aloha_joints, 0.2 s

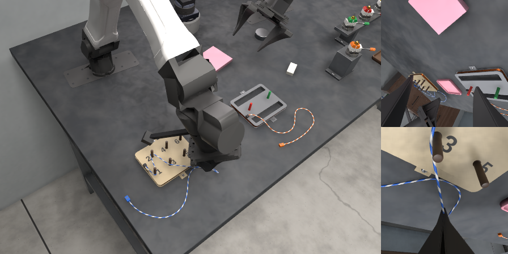R joints 5 25 96 39 72 -45, 481 -237 29, 29 35 -89, -80 60 -3, 0. L joints 41 -10 124 32 66 7, 250 38 110, 13 -64 -75, 69 61 -40, 75. Camera 743 -493 651, -48 37 -80, 53 84 7
[0.715, -0.179, 2.160, 0.554, 1.159, 0.131, 1.00, 0.092, 0.429, 1.681, 0.685, 1.248, -0.785, 0.00]

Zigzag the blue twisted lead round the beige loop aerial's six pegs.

[0.715, -0.179, 2.160, 0.554, 1.159, 0.131, 1.00, 0.119, 0.428, 1.692, 0.679, 1.293, -0.754, 0.00]
